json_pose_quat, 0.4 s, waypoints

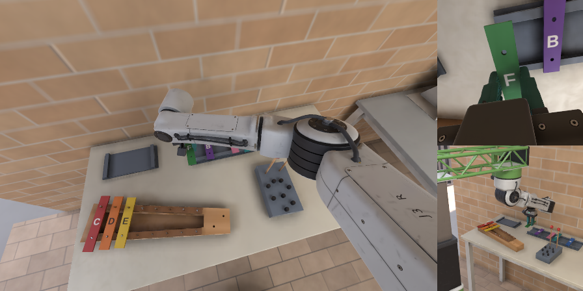R 819 326 867, 0 1 -100, 29 -96 -1, 29. Base. Camera 509 198 1422, 51 3 -86, 5 -100 0
{"arm": {"position": [0.819, 0.326, 0.867], "rotation": [0.003, -0.989, -0.149, -0.001], "gripper": 0.029}, "base": [0.000, 0.000, 0.000]}

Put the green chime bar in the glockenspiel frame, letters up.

{"arm": {"position": [0.670, 0.399, 0.870], "rotation": [-0.001, -0.997, -0.075, 0.003], "gripper": 0.000}}
